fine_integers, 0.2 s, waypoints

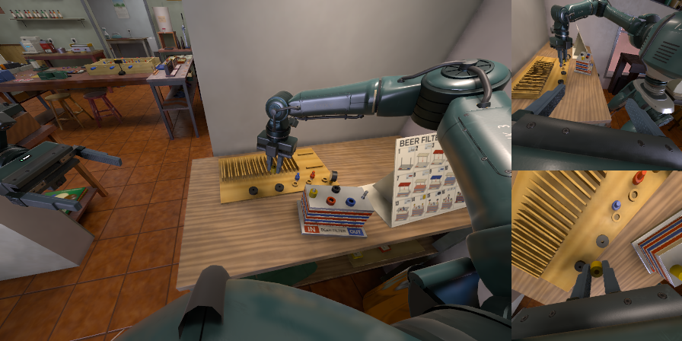R 520 -170 126, 0 0 -100, -64 -77 0, 20. L 416 246 259, -23 -93 -29, -97 25 -2, 110. Base. Camera 111 -17 503, 73 -16 -67, -21 -98 0
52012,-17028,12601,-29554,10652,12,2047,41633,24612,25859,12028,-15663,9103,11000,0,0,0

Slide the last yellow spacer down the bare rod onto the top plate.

48886,-21411,14229,-29568,10661,65,1452,41620,24577,25871,12034,-15671,9101,11000,0,-13,-1
